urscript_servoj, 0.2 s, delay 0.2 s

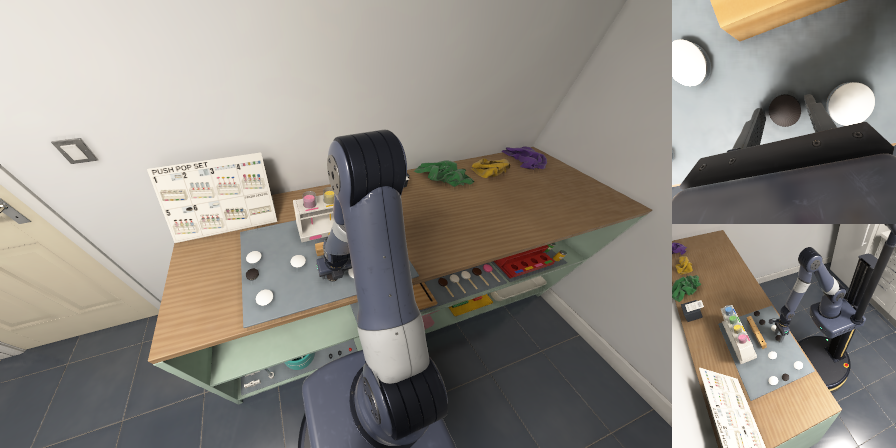R joints -2 42 113 -2 9 3, 456 13 27, 27 0 -96, 1 -100 0, 59. Torso joints 576. Base. Head -17 46. Camera 19 131 743, 67 -20 -72, -28 -96 0
servoj([-0.0338, 0.7390, 1.9731, -0.0299, 0.1554, 0.0497])
rq_move(119)
set_torso([0.576])
set_base([0.000, 0.000, 0.0000])
set_head([-0.2889, 0.7969])

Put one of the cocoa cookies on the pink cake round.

servoj([-0.0344, 0.7402, 1.9727, -0.0338, 0.1548, 0.0539])
rq_move(159)
set_base([0.000, 0.000, 0.0001])
